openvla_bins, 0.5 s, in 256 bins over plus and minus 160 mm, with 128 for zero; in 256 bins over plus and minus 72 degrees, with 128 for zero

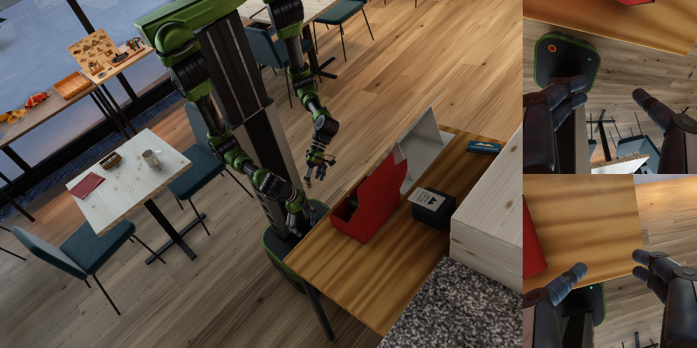R 167 205 1428, 31 88 36, -81 45 -38, 55, tips 0 -37 145, 12 35 147, -12 36 146. L 220 27 1550, 4 81 58, -64 47 -61, 55, tips 0 37 145, 12 -35 146, -12 -35 146. Base. Camera 2102, -30 -68 -66

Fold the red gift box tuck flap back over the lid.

216 117 134 115 136 98 112 128 128 128 128 128 128 128 128 128 128 128 128 128 128 128 112 128 128 128 128 128 128 128 128 128 128 128 128
